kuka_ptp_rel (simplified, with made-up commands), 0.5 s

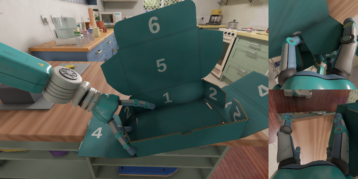R joints 20 55 -18 89 94 -84 -31, 422 -342 916, -1 60 -80, 70 57 42, 126, tips 0 -73 123, 72 0 124, 0 74 123, -72 0 123. L joints 70 36 -103 87 -18 14 -6, 424 -1 881, 1 -81 -58, 100 1 -1, 126, tips 0 88 114, 31 0 122, 0 -93 110, -73 0 123. Torso joints 535. Base. Head 0 31. Camera 166 1 1152, 85 0 -52, 0 -100 0

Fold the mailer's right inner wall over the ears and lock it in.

R: PTP_REL {A1 0.51, A2 2.71, A3 -2.59, A4 -3.30, A5 -6.18, A6 0.00, A7 -2.93}
R: SET_middle({middle_x 0.0, middle_y -1.8, middle_z 0.3})
L: PTP_REL {A1 -0.05, A2 0.05, A3 0.05, A4 0.01, A5 -0.03, A6 0.03, A7 -0.02}
L: SET_index({index_x -0.3, index_y 0.0, index_z 0.1})
